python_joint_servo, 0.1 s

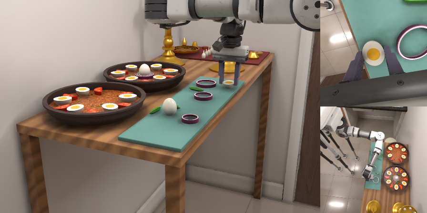R joints -9 88 100 109 -84 -82 -18, 567 -335 38, 1 1 -100, 99 12 1, 40. Torso joints 677. Base. Camera 75 839 411, 52 -78 -35, -84 -54 -2
arm.servo_j([-0.151, 1.537, 1.743, 1.911, -1.473, -1.427, -0.315])
arm.gripper.move(0.040)
torso.move(0.677)
base.move(0.000, 0.000, 0.000)

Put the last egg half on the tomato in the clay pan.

arm.servo_j([-0.159, 1.547, 1.725, 1.918, -1.488, -1.440, -0.312])
arm.gripper.move(0.038)
